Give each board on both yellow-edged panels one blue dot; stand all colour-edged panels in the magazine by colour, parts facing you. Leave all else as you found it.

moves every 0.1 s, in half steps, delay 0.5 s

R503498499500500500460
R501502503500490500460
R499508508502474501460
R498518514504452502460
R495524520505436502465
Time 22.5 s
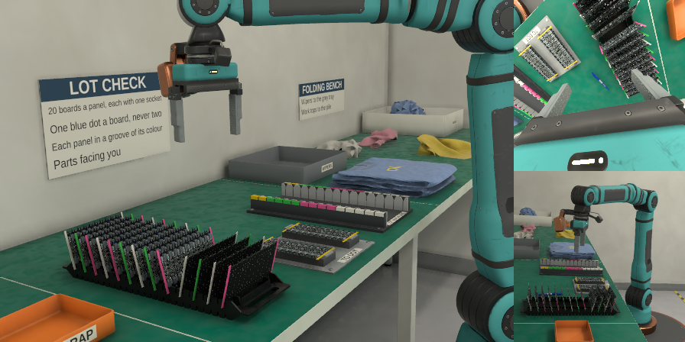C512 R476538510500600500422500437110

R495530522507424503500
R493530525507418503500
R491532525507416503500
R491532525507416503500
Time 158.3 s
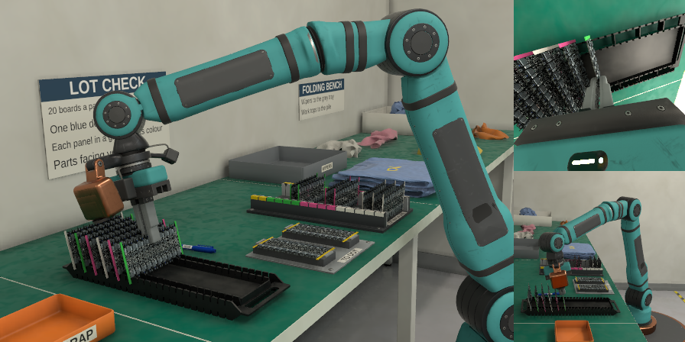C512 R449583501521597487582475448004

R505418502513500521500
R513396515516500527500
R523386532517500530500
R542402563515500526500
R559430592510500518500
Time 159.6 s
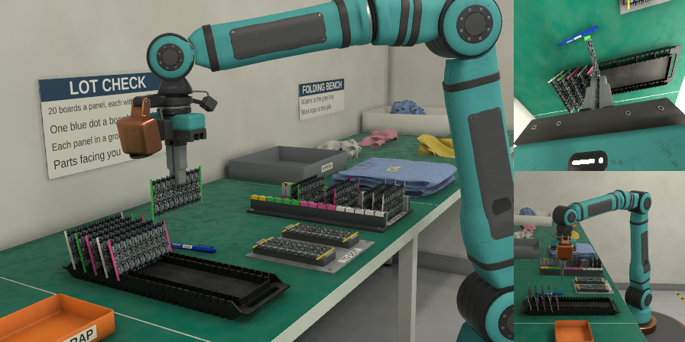C512 R463560524500600499584500446003

R580498628
R580498628
R580496628
R580496628
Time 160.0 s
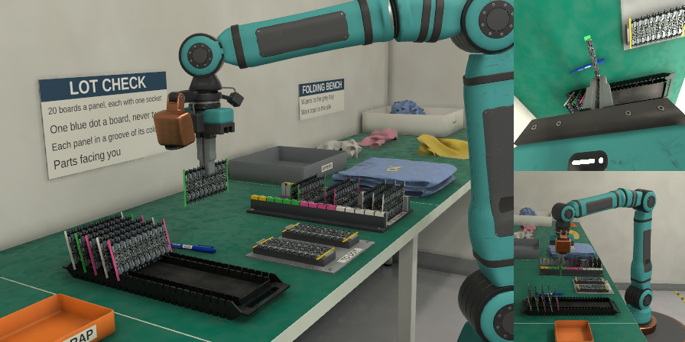C512 R474560541500600499584500446003

R580496628
R580498630
R580496630
R580496630
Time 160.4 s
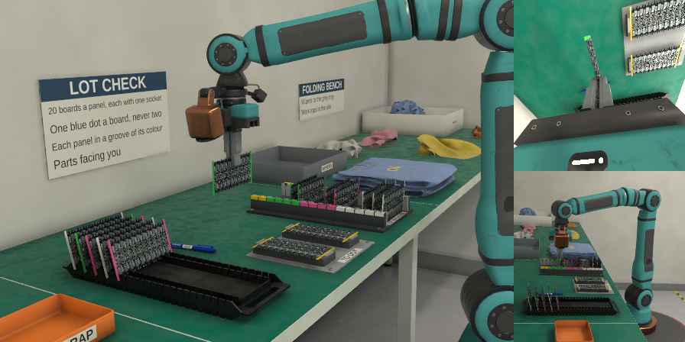C512 R486560561500600499584500446003

R580496628
R579498627
R579500627503502499500
R576508624
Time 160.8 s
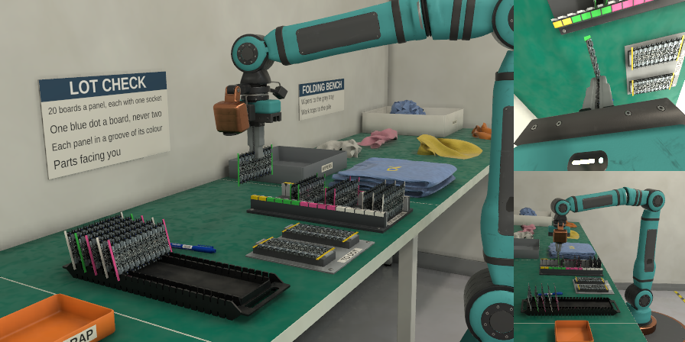C512 R498560581500600499584500446003

R565534608
R553560587
R534578555
R518578528
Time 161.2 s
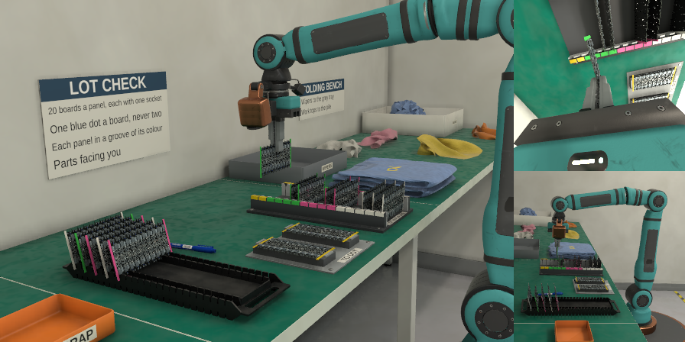C512 R512560603500600499584500446003

R508554510500500500500
hold
hold
R501500498
